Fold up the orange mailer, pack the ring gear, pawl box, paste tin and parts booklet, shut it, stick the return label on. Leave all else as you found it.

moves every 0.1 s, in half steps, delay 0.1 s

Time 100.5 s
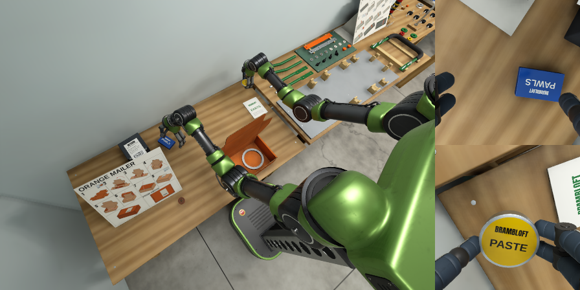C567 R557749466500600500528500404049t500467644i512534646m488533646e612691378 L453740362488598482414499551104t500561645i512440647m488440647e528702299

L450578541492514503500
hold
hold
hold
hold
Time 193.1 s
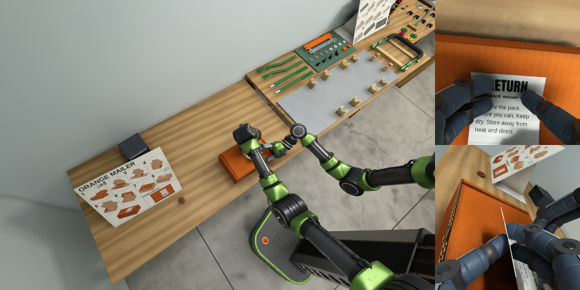C567 R562743341405523479469435570000t500495644i512506645m488508645e669726304 L551747356500600502584499555027t500522645i512479646m488478646e576699269

Lt500508502
Li500494503
Rt500510495i500488494m500488494 Lm500494502
Rt500501500i500499500m500499500 Lt500508502i500493503
Rt500498500i500501500m500501500 Lt500509502m500493502
Rt500497500i500503500m500503500 Li500492503
R496502501t500496500i500504500m500503500
Rt500492500i500506500m500506500 Lm500492502
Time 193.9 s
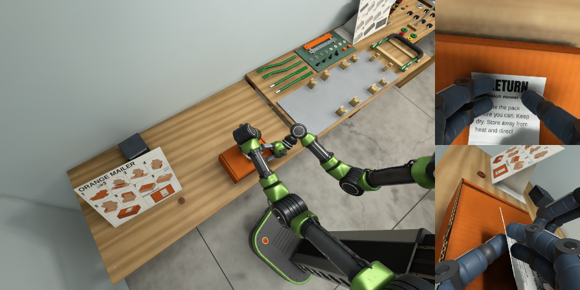C567 R562743341405523479469435569000t500493644i512507646m488510646e669726304 L551747356499600502584500555027t500523645i512479646m488479646e576699269

Rt500490501i500506500m500504500 Lt500510503i500491503
Rt500489502i500505501
Rt500491502 Li500491503m500492502
Rt500492502m500501501 Lt500511503i500491503m500492502
Li500491503
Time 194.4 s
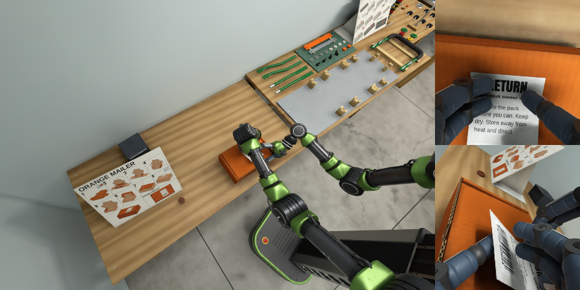C567 R562744342405523479469435570013t500484644i512515646m488515646e669726304 L552747356499600502584500555028t500523645i512478646m488477647e577699269

Rt500495502 Lt500511502
Li500491503
hold
Rt500498501 Li500490503
hold
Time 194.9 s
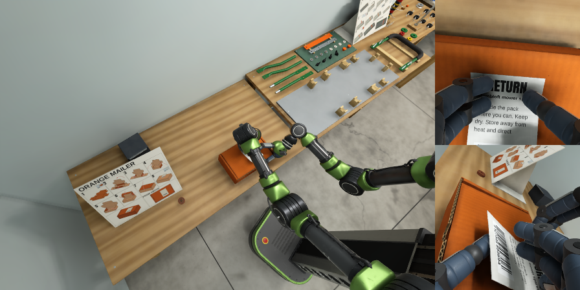C567 R562743342405523479469435569017t500481646i512515647m488516647e669726304 L551747356499600502584500555029t500524645i512478646m488477647e576699270

R497500497t500499501
R499496492t500500501
R503494486
R504492483
R505492481t500498500
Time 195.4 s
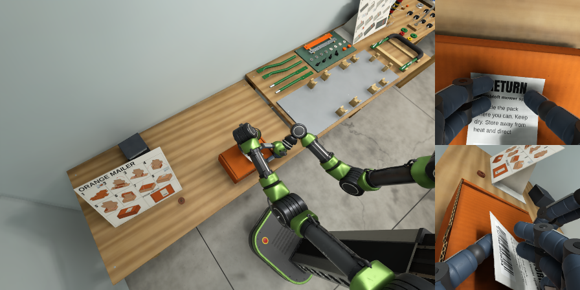C567 R562743341405523479469435570015t500483646i512515647m488516647e670726304 L551747356499600502584500555031t500525645i512478646m488477647e576699270

R507492480 Li500489503
R507496484t500500499
R507498484t500502499 Lm500494502
R512500480 Lt500508503
R525502475
